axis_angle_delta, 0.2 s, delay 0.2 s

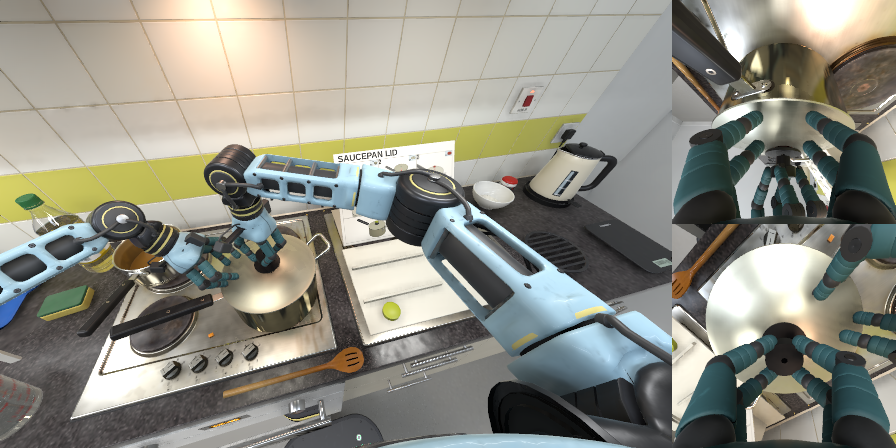R 484 57 198, 0 -1 -100, 62 79 0, 15, tips 19 -14 129, 19 16 130, -19 15 130, -19 -14 130. L 488 145 167, -2 -57 -82, 100 -4 0, 43, tips 19 30 131, 19 -29 131, -19 -30 131, -19 30 131. Base. Camera 129 -20 617, 68 -19 -71, -26 -97 0

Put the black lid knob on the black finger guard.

right position: 0.2 0.0 -0.2; rotation: 0.00 0.00 -1.00 40.2; gripper: 0.0; thumb: -0.2 2.4 -1.4; index: 0.4 -3.5 -2.2; middle: 0.4 -3.4 -2.2; ring: 0.4 3.1 -1.8
left position: 0.0 -0.1 -0.9; rotation: -0.62 0.64 -0.45 0.3; gripper: 4.6; thumb: 0.1 -0.1 0.0; index: 0.0 -0.4 0.1; middle: 0.0 0.0 0.0; ring: 0.0 0.0 0.0
base: 0.0 0.0 0.0
